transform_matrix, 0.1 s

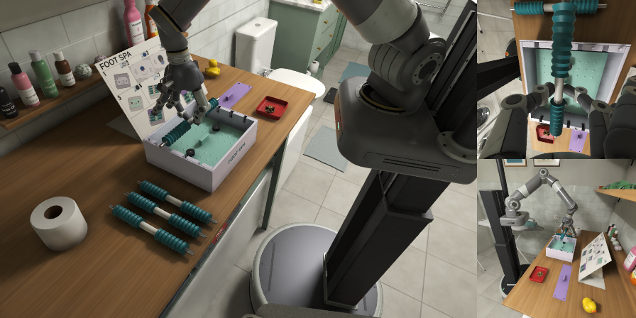R 560 -12 197, -18 6 -98, 93 -32 -19, 12, tips 0 -14 175, 30 124 158, 0 21 177, -30 118 163. Base. Camera 317 683 731, 10 -71 -69, -98 -19 6
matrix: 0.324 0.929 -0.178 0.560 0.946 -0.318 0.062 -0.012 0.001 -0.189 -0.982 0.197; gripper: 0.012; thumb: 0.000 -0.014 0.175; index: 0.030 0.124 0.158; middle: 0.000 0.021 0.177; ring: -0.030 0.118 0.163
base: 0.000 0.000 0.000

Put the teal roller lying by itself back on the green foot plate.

matrix: 0.316 0.914 -0.254 0.506 0.949 -0.306 0.080 -0.036 -0.004 -0.266 -0.964 0.191; gripper: 0.001; thumb: 0.000 -0.005 0.172; index: 0.030 0.126 0.155; middle: 0.000 0.009 0.173
